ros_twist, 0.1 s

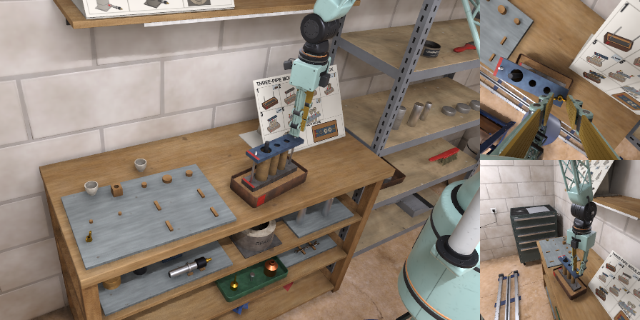R 614 153 214, -1 -1 -100, 47 -88 0, 35. Camera -273 1015 947, 65 -47 -59, -51 -85 11

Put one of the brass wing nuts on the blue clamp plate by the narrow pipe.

twist: {linear: {x: 0.000, y: 0.001, z: 0.000}, angular: {x: 0.00, y: 0.00, z: 0.00}}
gripper: {position: 0.000}
